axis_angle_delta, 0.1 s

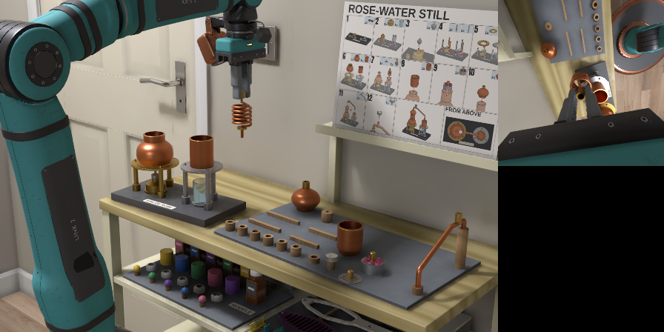R 482 105 289, 1 0 -100, -98 -19 -1, 16. Camera -443 -1133 598, 58 76 -29, 80 -61 0

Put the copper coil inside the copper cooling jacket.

position: -3.8 4.9 1.2; rotation: 0.02 0.06 1.00 0.6; gripper: 0.8
